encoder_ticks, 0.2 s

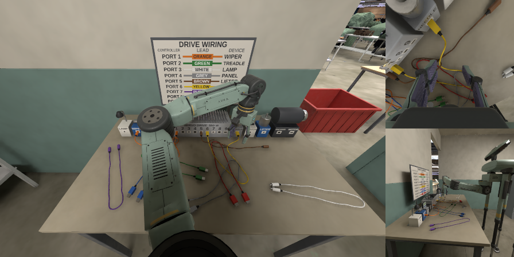R joints -23 99 80 93 -101 -100 -28, 709 -213 100, -3 0 -100, -68 -73 2, 56. Torso joints 603. Base. Head 0 40. Camera 241 0 542, 77 0 -64, 0 -100 0
1781,3171,2960,3102,902,910,1731,56,603,0,0,2048,2048,2502

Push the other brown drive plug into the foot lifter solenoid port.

1875,3171,2969,3015,917,906,1902,56,601,0,0,2048,2048,2502
